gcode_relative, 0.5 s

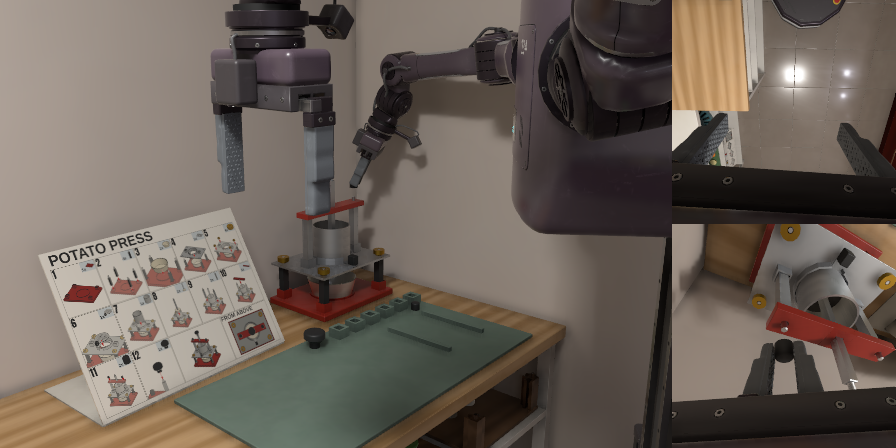R 425 -758 281, 42 -4 -91, 8 100 0, 19. L 377 277 482, 0 0 -100, -78 62 0, 110. Base. Camera 232 876 615, 14 -96 -26, -99 -14 -1

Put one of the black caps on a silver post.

T1 G91 G1 X0.4 Y1.4 Z-1.0 A0.0 B0.0 C0.0 S0.2
